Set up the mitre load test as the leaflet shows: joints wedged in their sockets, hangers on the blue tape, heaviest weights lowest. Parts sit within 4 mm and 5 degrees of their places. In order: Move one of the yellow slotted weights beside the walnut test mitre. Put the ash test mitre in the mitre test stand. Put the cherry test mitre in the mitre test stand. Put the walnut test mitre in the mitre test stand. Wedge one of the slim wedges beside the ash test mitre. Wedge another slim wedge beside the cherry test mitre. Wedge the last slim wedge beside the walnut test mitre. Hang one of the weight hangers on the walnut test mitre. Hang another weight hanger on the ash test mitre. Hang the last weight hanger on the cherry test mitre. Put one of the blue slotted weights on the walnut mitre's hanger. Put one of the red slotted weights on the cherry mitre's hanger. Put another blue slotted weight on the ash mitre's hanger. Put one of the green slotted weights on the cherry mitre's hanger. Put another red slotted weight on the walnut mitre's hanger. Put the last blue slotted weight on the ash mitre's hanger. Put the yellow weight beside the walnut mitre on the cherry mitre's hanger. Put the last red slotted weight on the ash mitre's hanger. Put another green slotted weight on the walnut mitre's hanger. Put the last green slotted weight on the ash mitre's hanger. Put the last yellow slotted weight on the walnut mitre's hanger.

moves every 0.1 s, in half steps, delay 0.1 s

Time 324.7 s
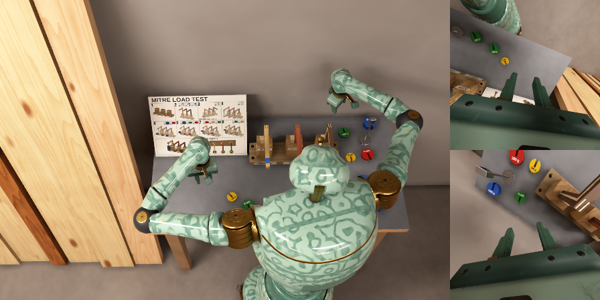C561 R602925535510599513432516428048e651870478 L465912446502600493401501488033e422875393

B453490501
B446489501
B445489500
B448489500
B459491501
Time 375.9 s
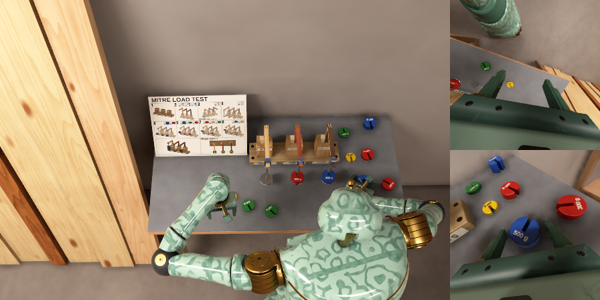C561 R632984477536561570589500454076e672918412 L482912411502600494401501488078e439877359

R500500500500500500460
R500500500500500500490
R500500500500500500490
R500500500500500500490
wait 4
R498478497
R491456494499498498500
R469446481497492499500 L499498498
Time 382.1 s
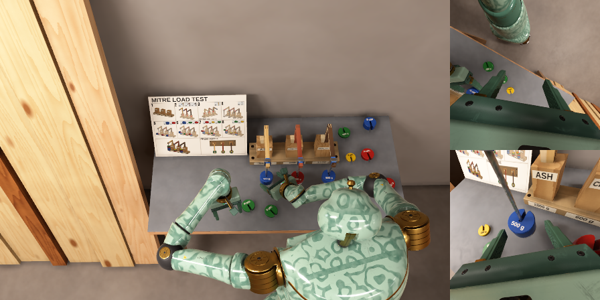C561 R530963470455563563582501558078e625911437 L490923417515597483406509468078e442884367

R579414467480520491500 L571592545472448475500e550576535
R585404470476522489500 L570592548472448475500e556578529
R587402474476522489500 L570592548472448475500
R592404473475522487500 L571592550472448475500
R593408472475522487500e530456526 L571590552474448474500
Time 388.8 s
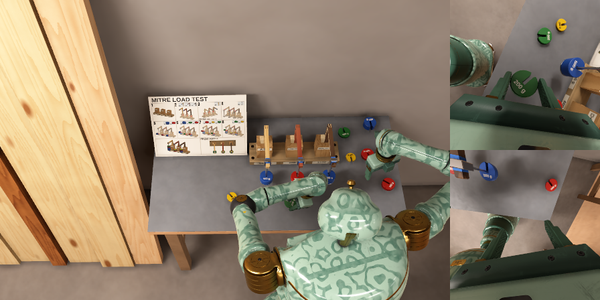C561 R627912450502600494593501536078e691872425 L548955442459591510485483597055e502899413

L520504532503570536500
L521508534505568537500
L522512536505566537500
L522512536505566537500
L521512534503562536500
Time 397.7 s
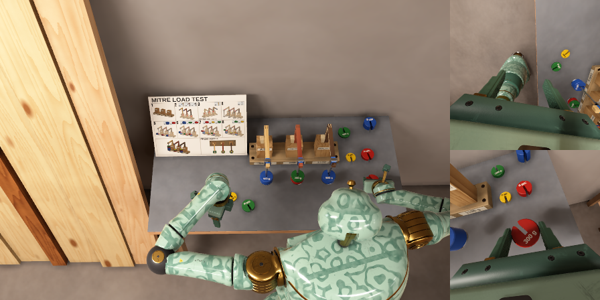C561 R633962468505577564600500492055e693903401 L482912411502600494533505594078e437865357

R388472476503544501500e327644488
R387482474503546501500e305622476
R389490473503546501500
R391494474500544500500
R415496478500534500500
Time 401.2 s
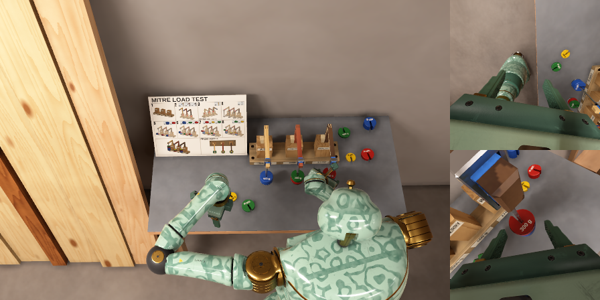C561 R589957468537578550580501440078e626936402 L481912411502600494533505594078e437865357

R575450465489480509500
R593454486495482518500
R601466517505488530500
R602476538512496537500
R603482544512504542500
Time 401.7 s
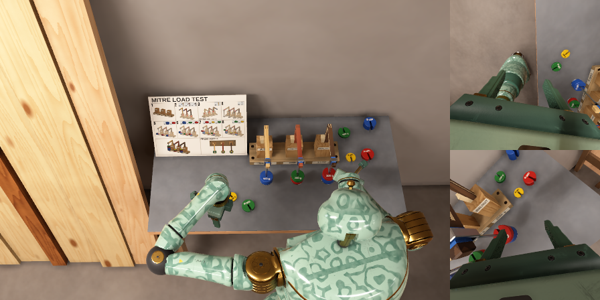C561 R610946465515583553586515452078e645937394 L481912411502600494533505594078e437865357

R600484527505510537500
R598484495493516530500
R598486457477522519500
R600488426464526511500
R601488408454528505500
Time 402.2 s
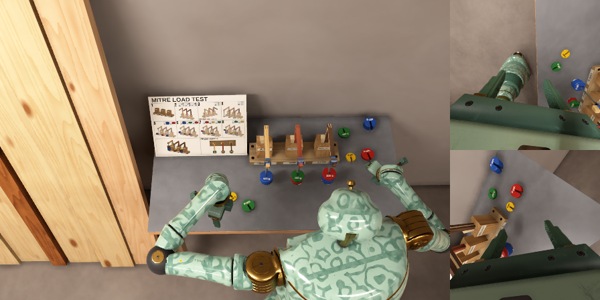C561 R636942464499589546572533439078e676925388 L482912411502600494533505594078e437865357

R598488401450528503500
R595486400449528501500
R595484400449528501500e578398463
R579486415456524502500e552420463
R554490440468518501500e531446474
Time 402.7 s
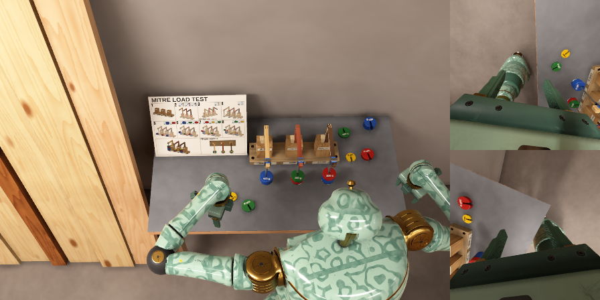C561 R661938439502600506553504415078e697904378 L482912411502600494533505594078e437865357

R534494464480510498500
R517498485
hold
hold
hold
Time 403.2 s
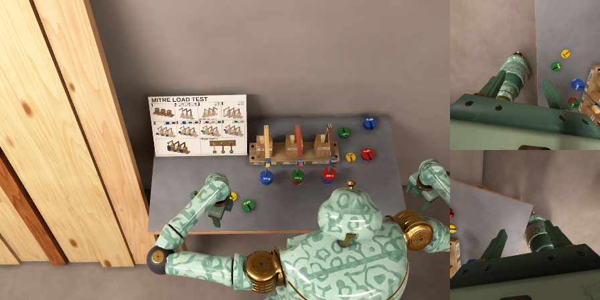C561 R667937433502600495547494412078e701896374 L482912411502600494533505594078e437865357

B502499503
B507497512
B514495524
B521492536
B526490544
B529490550
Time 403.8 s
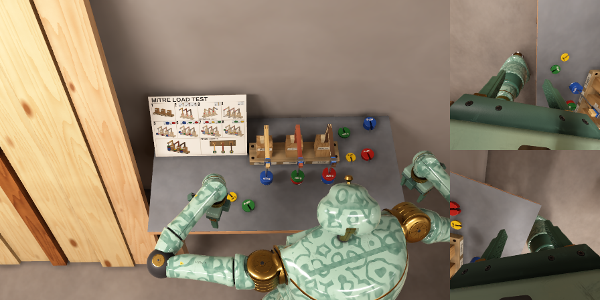C561 R662937444502600495553494415078e700896388 L479912411502600495527505596078e437865354

B529490550
B527490547
B523492539
B517494529
B510496517
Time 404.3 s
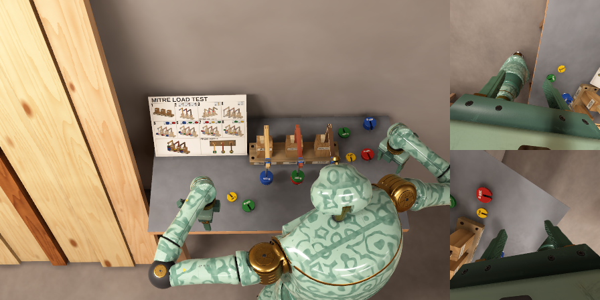C561 R646937473503600495566494426078e693896424 L470912409503600495510505599078e439865346

hold
hold
hold
hold
R500500500
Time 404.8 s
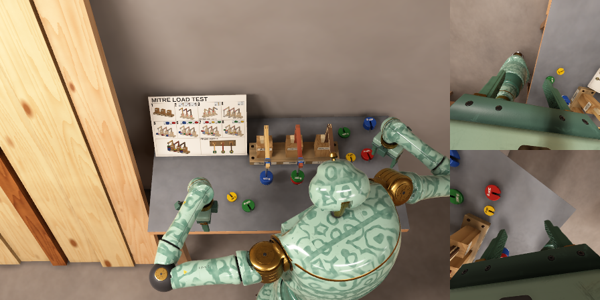C561 R643937477504600495569494428078e691896430 L469912408503600495507505600078e440865344

hold
hold
hold
hold
R502518537503534505500
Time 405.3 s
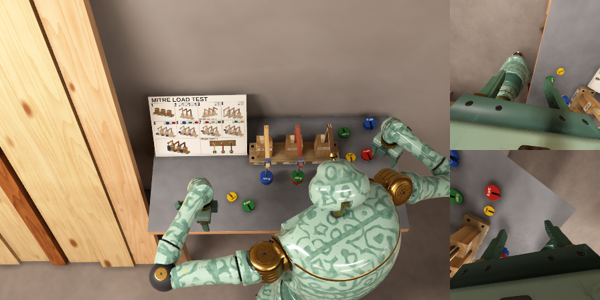C561 R643937477504600495569494428078e691896430 L469912408503600495507505600078e440865344

R506536574506568510500
R508544592509582514500e469542522
R507542595510584512500e464546522
R506542593510584512500e462544526
R509542593510584512500e460542527
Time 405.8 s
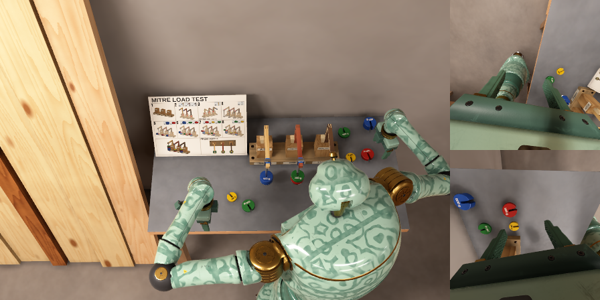C561 R644947497493600501515502401078e685903434 L469912408503600495507505600078e440865344

R509542593510584512500e456542528
R510542595512584511500e451540531
R510542595512584511500e447538533
R510542595512586511500e443534538
R510542595512586511500e441528542
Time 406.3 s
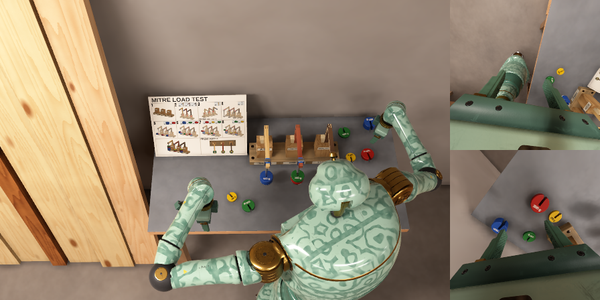C561 R646958521488598515443506418078e674913443 L469912408503600495507505600078e440865344

R513542596510586512500e437522547
R512540591509582511500
R512538587511578510500
R510528565509560506500
R508518542508540505500
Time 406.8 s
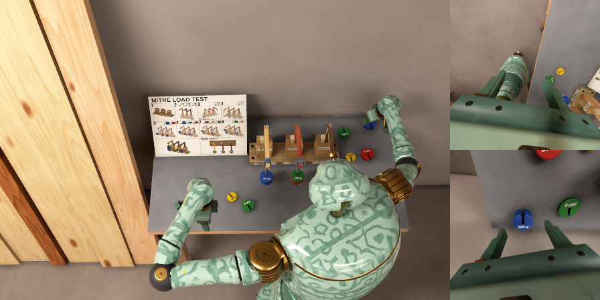C561 R649970545495596528403501478078e658917456 L469912408503600495507505600078e440865344

R504506521506520501500
hold
hold
R500500500
R500504500
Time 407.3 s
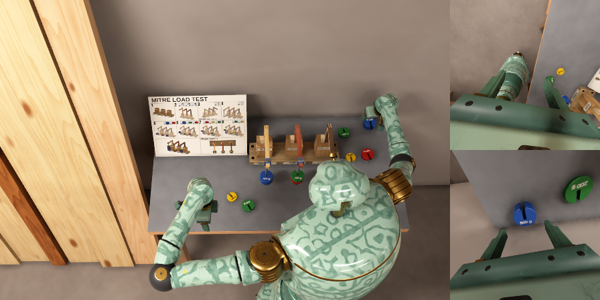C561 R649971549497595531400500490078e654917460 L469912408503600495507505600078e440865344

R498518501500502500500
R497534502
R498542504500502500500
R499542503
R499536503
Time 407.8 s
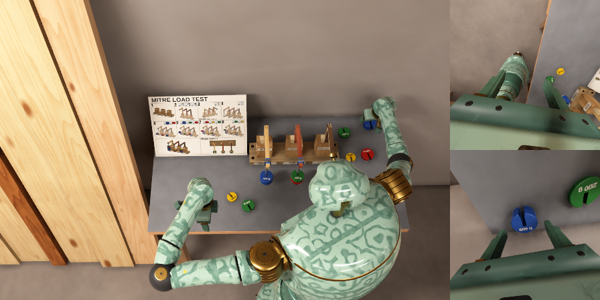C561 R649978550498595530400500491078e651917461 L469912408503600495507505600078e440865344

R499532503501500502500
R499522503
R501512502
R500506500
hold
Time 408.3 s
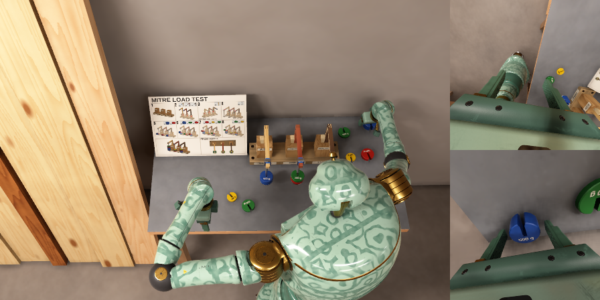C561 R649985550497595531400500491078e649917463 L469912408503600495507505600078e440865344

hold
R502498499500500500460
R502498499500500500460
R500498500500500500460
R500498500500500500490
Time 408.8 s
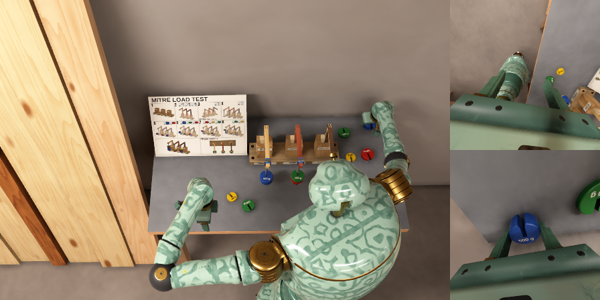C561 R649985550497595531400500491055e649917463 L469912408503600495507505600078e440865344

R500498500500500500490
R500498500500500500490
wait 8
R498474497
R494452490499494498500
R483438468498472497500
R466436439494450494500
R454440411490432492500
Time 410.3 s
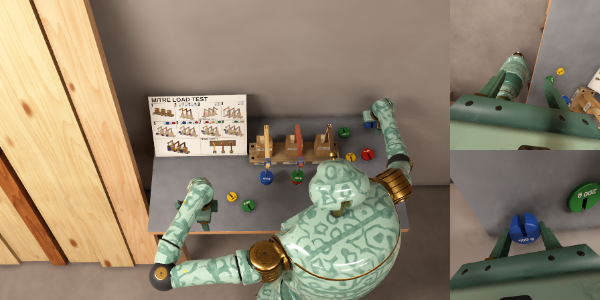C561 R647978547496595530401501484055e652918459 L469912409503600495507505600078e440865344

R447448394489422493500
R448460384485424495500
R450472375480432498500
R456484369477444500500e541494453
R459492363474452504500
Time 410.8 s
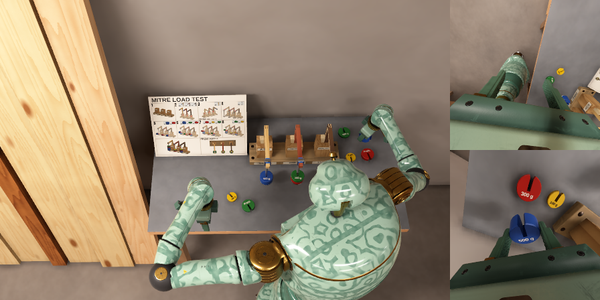C561 R635966520487598514429501429055e666919444 L469912408503600495507505600078e440865344

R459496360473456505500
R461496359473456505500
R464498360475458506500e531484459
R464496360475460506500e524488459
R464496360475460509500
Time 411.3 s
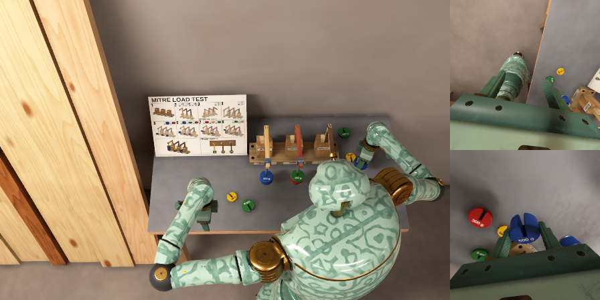C561 R625965484483598487463481409055e676916433 L469912408503600495507505600078e440865344

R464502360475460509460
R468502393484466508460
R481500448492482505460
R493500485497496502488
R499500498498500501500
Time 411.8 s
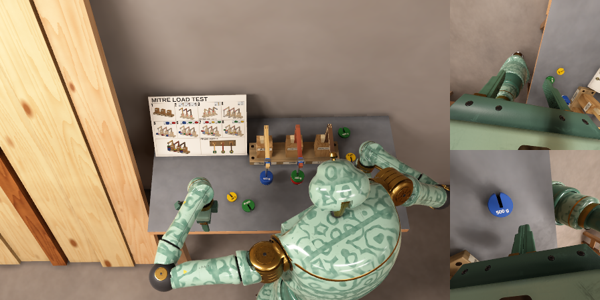C561 R617965456484593468492466406000e680914426 L469912408503600495507505600078e440865344

hold
hold
R508482502511486484540
R516468507520474468540
R520470509525468461540e503462581
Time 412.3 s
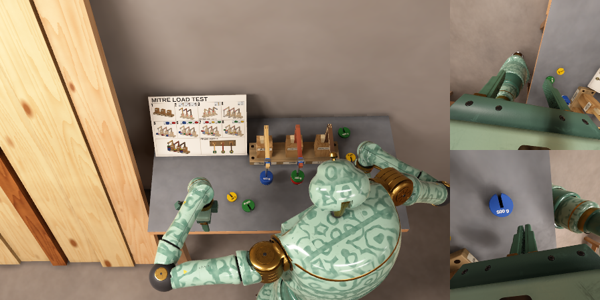C561 R618963456493596471496471404019e680912428 L469912408503600495507505600078e440865344

R521486508524466459540e489478573
R521506511525466461535e477498557
R519522512525468461500e469508548
R518530510523468462500e465510546
R516532511523468462500e460510546
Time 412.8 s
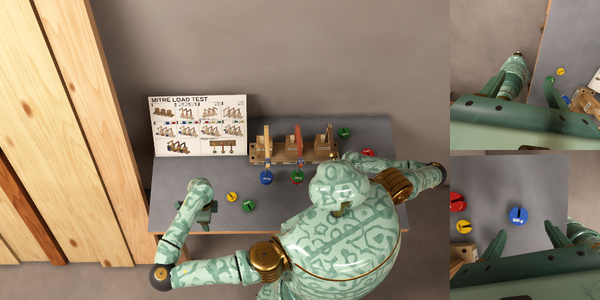C561 R623963459533594497518491402078e677908445 L469912408503600495507505600078e440865344

R515534509523468462500e457512544
R513530509523468465500e453506546
R510522505516476473500e457498548
R507514503510484482500
R504508500504492491500
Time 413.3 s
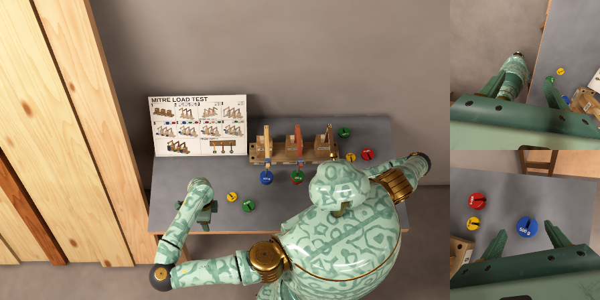C561 R626971461557578526541500409078e666910457 L469912408503600495507505600078e440865344

hold
hold
hold
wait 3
R502500499
hold
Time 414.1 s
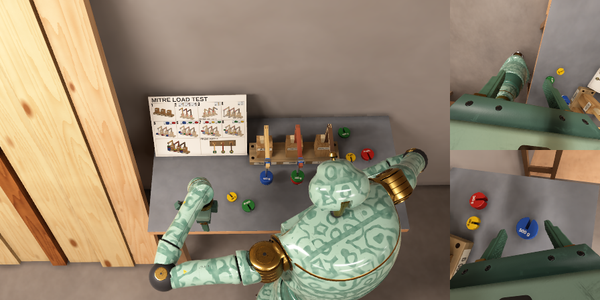C561 R627971461558577528543500410078e663909461 L469912408503600495507505600078e440865344

hold
hold
R506516501e502504492
R511532503e504508488
R514540503e505510485
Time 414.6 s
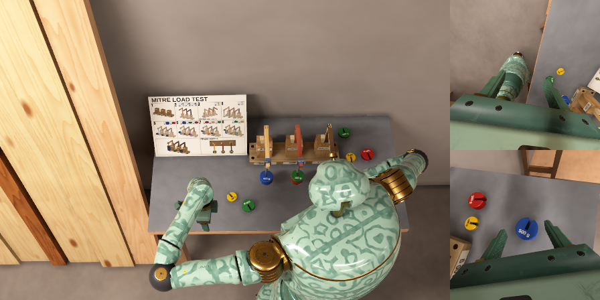C561 R628974462558577527543500410078e664909460 L469912408503600495507505600078e440865344

R512538504e503508486
R509532504e501506490
R507528503
R506520501
R503512501
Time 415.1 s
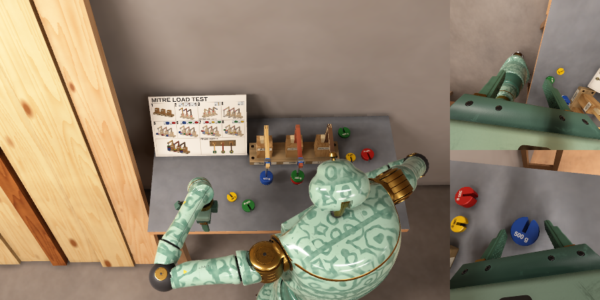C561 R630983463558577528543500410078e664911457 L469912408503600495507505600078e440865344

R503504501
R502500499502500499500
hold
R500500500500500500460
R500500500500500500460
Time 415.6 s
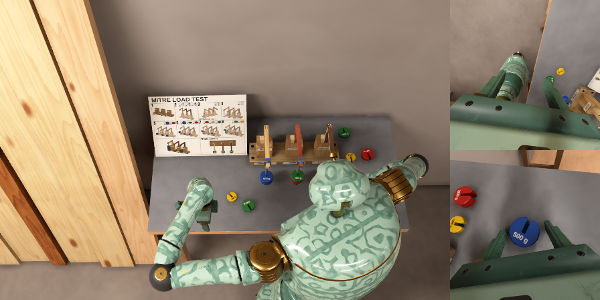C561 R630984463558576528544500410078e664912457 L469912408503600495507505600078e440865344

R500498500500500500460
R500498500500500500490
R500498500500500500490
R500498500500500500490
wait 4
R499478498500498500500
R494456494497496502500
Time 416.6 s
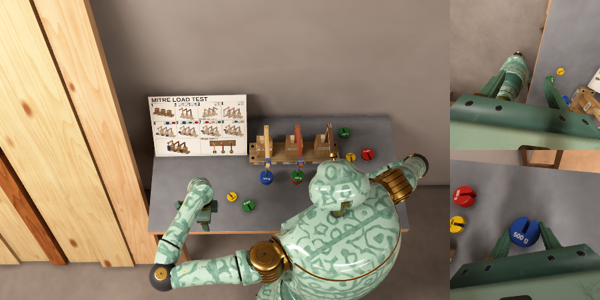C561 R630984463558577528543500410055e664912457 L469912408503600495507505600078e440865344

R475442483484490505500
R451436467470484509500e489480531
R429432450456474513500e469472555
R415430440449468516500e448464571
R408430444451464516500e434466572
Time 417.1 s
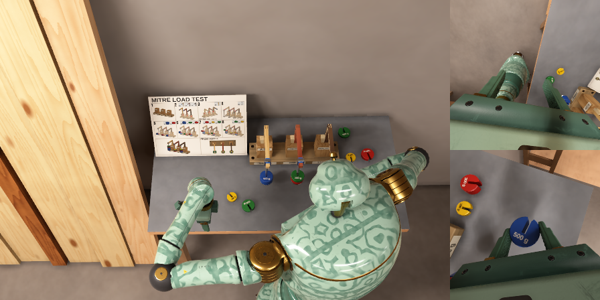C561 R621970456549585519555486417055e663906463 L469912408503600495507505600078e440865344

R402430457460460518500e430478558
R394432477472456523500e424486548
R386434496483452525500e417480548
R384436511494446525500e411472546
R382438522500440523500e407468540
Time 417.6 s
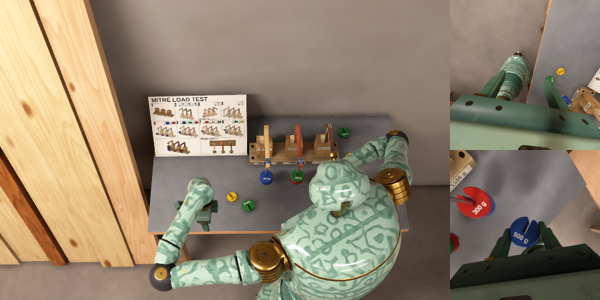C561 R595952447529596505584477450055e644900478 L469912408503600495507505600078e440865344

R384456530510438520500e413478526
R382476534516434518500e419496511
R381502532524432516500e426520495
R378520527531434516500e434542478
R374532518535440518500e441564459
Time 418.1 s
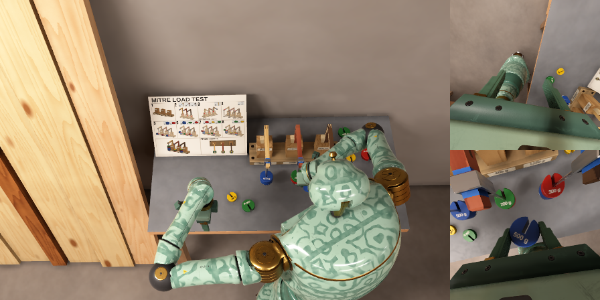C561 R565944455505597524600495503055e622898483 L469912408503600495507505600078e440865344

R375534508538446519500e449564452
R379536503539448520500e457554454
R386532499536450520500e459526472
R412524499528460515500e465504489
R440514498519472512500
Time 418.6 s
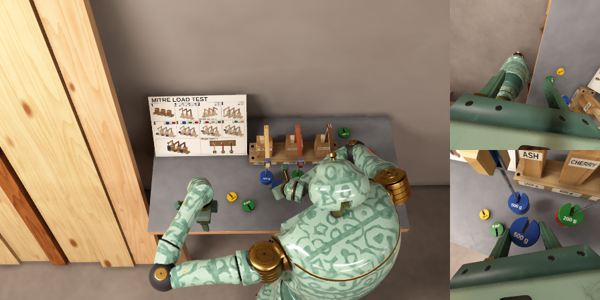C561 R533954457472583548587500550055e608911472 L469912408503600495507505600078e440865344

R470504498509486506500
R489498497
hold
hold
R499496522501500502500
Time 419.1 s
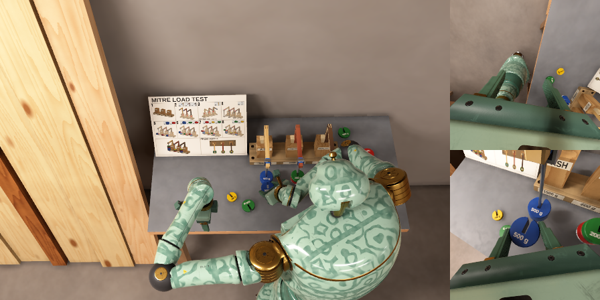C561 R525957457462577551580500560056e604910472 L469912408503600495507505600078e440865344

R499496540
R500496545
R501496539
R500496533
R502496529
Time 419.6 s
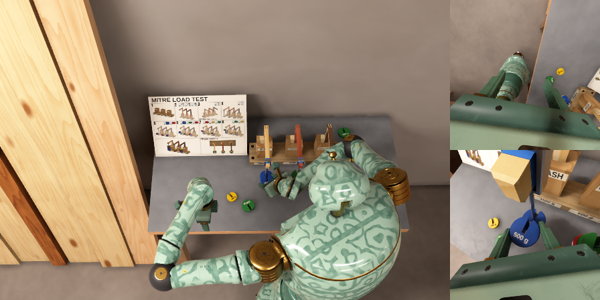C561 R524957467461577551580500560056e607906476 L469912408503600495507505600078e440865344

R504496528
R503496527
R502498525
R501500521
R500504512
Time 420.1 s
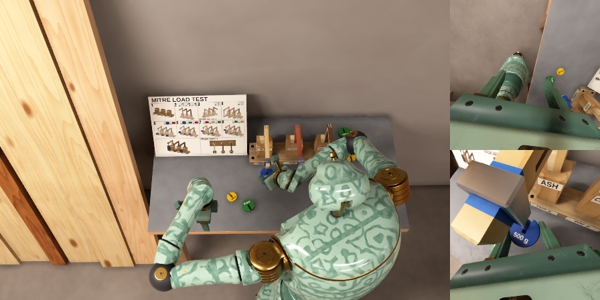C561 R524957474461577551580500560056e610903478 L469912408503600495507505600078e440865344

R501506502
hold
hold
hold
R500502500500500500523
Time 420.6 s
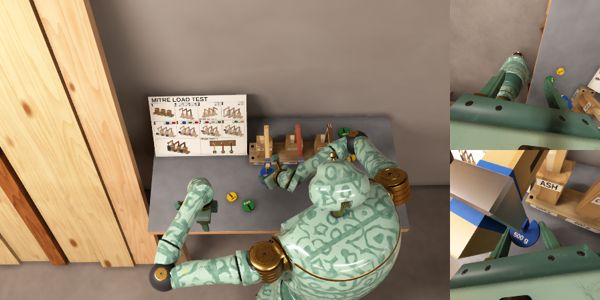C561 R524958475461576551580500560055e610903478 L469912408503600495507505600078e440865344

hold
hold
hold
R504498495
R516494476
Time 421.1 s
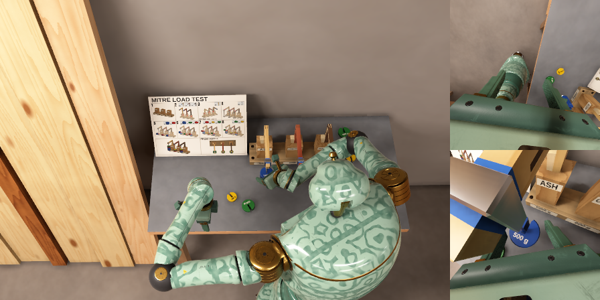C561 R524958475461576551580500560078e610903478 L469912408503600495507505600078e440865344

R525488456499502498500
R508476445492510498500
R480462442483518499500
R448446440474526500500e422508473
R426434438468532499500e396496466
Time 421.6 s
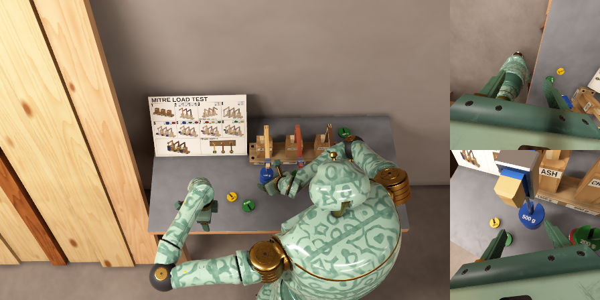C561 R525952463466581548585505553078e607907475 L469912408503600495507505600078e440865344

R416426437467536500500e383482460
R415426436464536499500e385468459
R426430442464534499500
R443436451467530497500
R468442464469526496500
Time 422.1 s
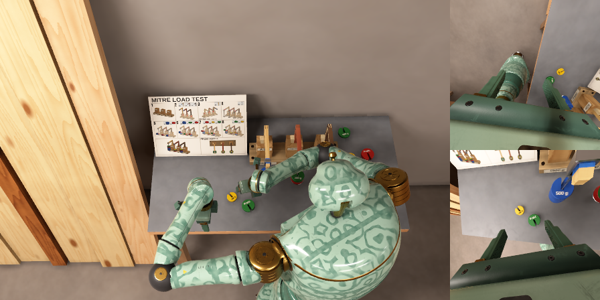C561 R504934447480594528597515520078e580901466 L469912408503600495507505600078e440865344

R495450477472522496500 L503506505501504502488
R525456494473516495500 L512538530509520511500
R551466510474510493500 L525572558517536520500
R579476528476504492500e561484556 L531590575522546524500
R601482540479502489500e583490561 L532592577523548526500
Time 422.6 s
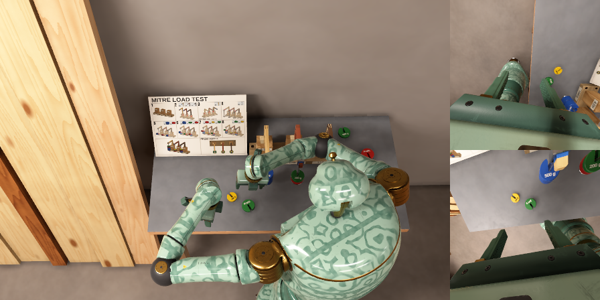C561 R509922444488599507599512502078e576890469 L471922416494600503524499597066e440870350

R616486545482498490500e599492560 L531588575523548526500
R624488547484496489500e613490556 L533590576526548526500
R627492548484496489500e619490546 L533590576526548526500
R627494548486496490500e624490536 L533590576523548526500
R628496545487496491500e629490525 L533590576523548526500
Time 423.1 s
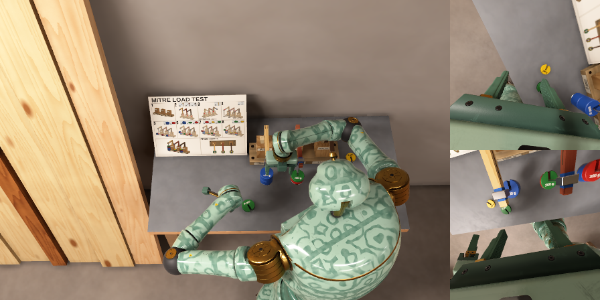C561 R538918457496600492600504502078e602888484 L479946436478593528564492577066e446890363

R629496544490496492500e631490512 L536588576526550526500
R630496541491496494500e632490500 L537586574526548526500
R629494544494496494500e634476491 L535580568522546524500
R627492548499492494500e631462484 L527562551518536517500
R622486551504488495500e625460473 L517540534512524511500
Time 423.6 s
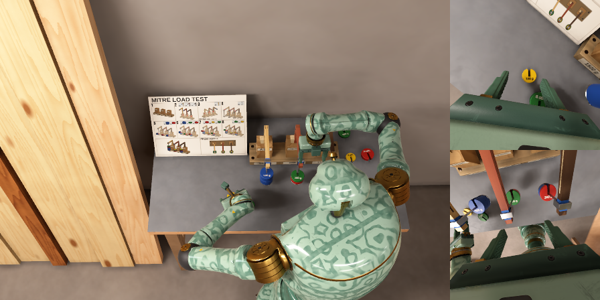C561 R571917469500599485600501505078e636885487 L487968456475580554590498544066e456906371

R619480555510486496500e616466463 L511520517509512506500
R614478554515484498500
R588482542512486497500
R558490528508490497500
R528496515
